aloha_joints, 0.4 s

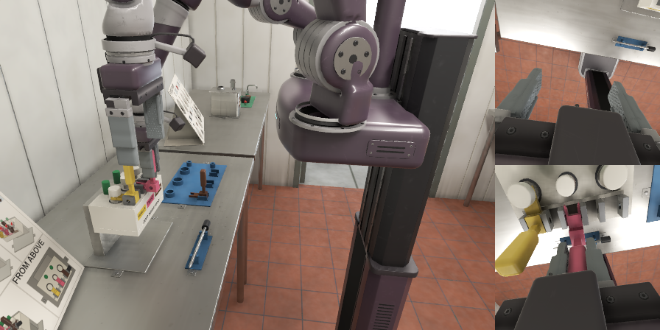R joints -30 62 -4 91 0 31 31, 459 39 242, -1 -1 -100, -1 -100 1, 25. L joints 21 9 14 120 1 38 -22, 350 300 427, 0 -1 -100, 0 -100 1, 94. Torso joints 971. Base. Camera 136 756 624, 10 -89 -44, -99 -12 2
[0.370, 0.150, 0.243, 2.095, 0.009, 0.657, -0.378, 1.00, -0.521, 1.083, -0.066, 1.595, -0.005, 0.539, 0.533, 0.26, 0.971, 0.000, 0.000, 0.000]

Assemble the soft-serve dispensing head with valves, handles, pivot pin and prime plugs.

[0.371, 0.148, 0.243, 2.097, 0.009, 0.656, -0.379, 1.00, -0.488, 1.156, -0.096, 1.465, -0.006, 0.623, 0.491, 0.16, 0.971, 0.000, 0.000, 0.000]
